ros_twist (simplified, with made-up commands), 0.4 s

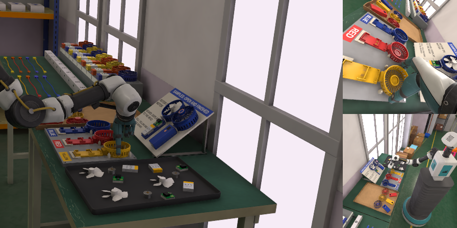R 524 -290 40, -1 0 -100, 59 81 -1, 86, tips 15 -9 124, 24 93 127, 7 92 126, -10 43 56, -22 42 51. Base. Camera -484 -1575 645, 67 69 -28, 73 -67 9

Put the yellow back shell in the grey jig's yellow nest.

twist: {linear: {x: -0.001, y: -0.001, z: 0.005}, angular: {x: 0.00, y: 0.00, z: 0.00}}
gripper: {position: 0.096}
thumb: {thumb_x: 0.000, thumb_y: -0.012, thumb_z: -0.005}
index: {index_x: 0.000, index_y: 0.023, index_z: -0.005}
middle: {middle_x: 0.000, middle_y: 0.034, middle_z: -0.004}
ring: {ring_x: 0.001, ring_y: -0.001, ring_z: 0.009}
little: {little_x: 0.001, little_y: -0.006, little_z: 0.011}
cmd_vel: {linear: {x: 0.000, y: 0.000}, angular: {z: 0.000}}
